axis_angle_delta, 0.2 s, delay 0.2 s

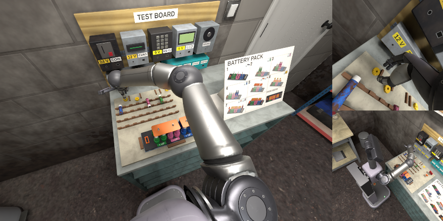R 657 -27 906, 0 0 -100, 99 -16 0, 29, tips 13 19 105, 20 60 105, 5 60 105, -8 34 55. Base. Head -25 52. Camera 120 -33 1385, 56 -26 -79, -42 -91 0

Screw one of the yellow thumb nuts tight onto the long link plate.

position: 0.6 0.4 -0.3; rotation: 0.07 -0.12 0.99 3.3; gripper: 2.9; thumb: 0.0 0.1 -0.1; index: 0.0 0.0 0.0; middle: 0.0 0.0 0.0; ring: 0.0 0.0 0.0
